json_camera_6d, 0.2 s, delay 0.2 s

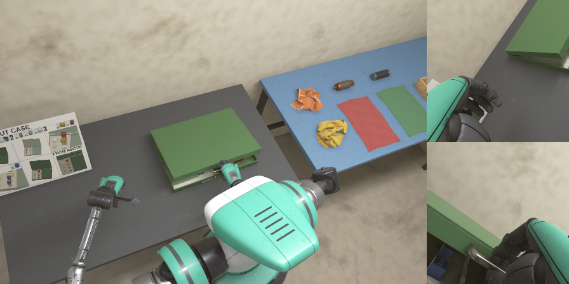R 29 128 1731, -35 -6 94, -25 -96 -15, 3, tips 15 38 124, 21 55 124, 4 56 125, -13 57 123, -27 54 109. L -345 195 1377, -12 53 84, -8 84 -54, 62, tips 15 -9 124, 21 -85 125, 4 -85 125, -13 -86 122, -28 -88 109. Base. Camera 1637, 12 -54 -83
{"right": {"position": [0.029, 0.128, 1.731], "rotation": [-0.904, 0.284, -0.319, -0.247, -0.957, -0.151], "gripper": 0.003, "thumb": [0.015, 0.038, 0.124], "index": [0.021, 0.055, 0.124], "middle": [0.004, 0.056, 0.125], "ring": [-0.013, 0.057, 0.123], "little": [-0.027, 0.054, 0.109]}, "left": {"position": [-0.345, 0.195, 1.377], "rotation": [0.990, 0.133, 0.056, -0.082, 0.837, -0.540], "gripper": 0.062, "thumb": [0.015, -0.009, 0.124], "index": [0.021, -0.085, 0.125], "middle": [0.004, -0.085, 0.125], "ring": [-0.013, -0.086, 0.122], "little": [-0.028, -0.088, 0.109]}, "base": [0.000, 0.000, 0.000]}

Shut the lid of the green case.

{"right": {"position": [0.030, 0.143, 1.746], "rotation": [-0.906, 0.288, -0.311, -0.254, -0.956, -0.147], "gripper": 0.000, "thumb": [0.015, 0.047, 0.121], "index": [0.021, 0.050, 0.122], "middle": [0.004, 0.054, 0.124], "ring": [-0.013, 0.054, 0.121], "little": [-0.027, 0.054, 0.109]}, "left": {"position": [-0.345, 0.196, 1.376], "rotation": [0.990, 0.133, 0.056, -0.082, 0.838, -0.540], "gripper": 0.061, "thumb": [0.015, -0.008, 0.124], "index": [0.021, -0.085, 0.125], "middle": [0.004, -0.085, 0.125], "ring": [-0.013, -0.086, 0.122], "little": [-0.028, -0.088, 0.109]}, "base": [0.000, 0.000, 0.000]}
